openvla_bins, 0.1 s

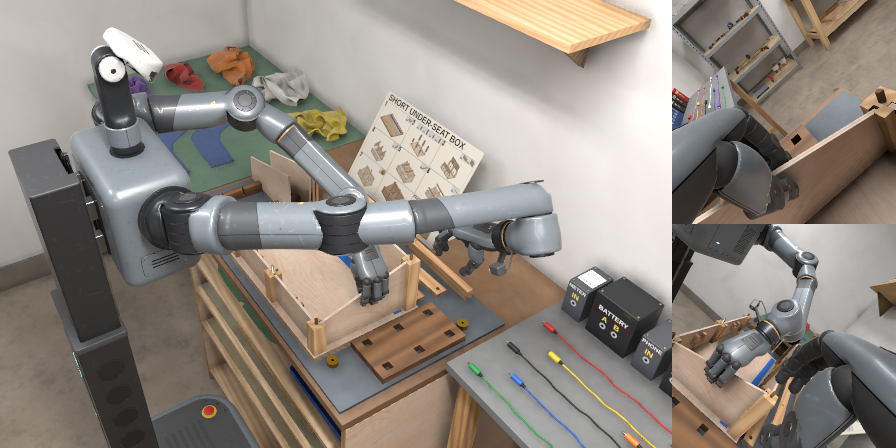R 240 71 1347, -21 59 78, -64 -68 35, 46, tips 17 16 123, 26 78 125, 6 78 125, -13 40 66. L 67 169 1509, 0 82 58, -43 -52 74, 0, tips 17 -37 123, 24 -54 125, 6 -52 123, -13 -50 120. Base. Camera 1196, 1 -78 -62

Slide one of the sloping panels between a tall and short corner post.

128 128 128 128 128 128 121 128 128 128 128 128 128 128 128 128 128 128 128 128 127 127 128 128 128 0 127 140 133 129 120 132 128 126 129 128 127 129 128 128 128
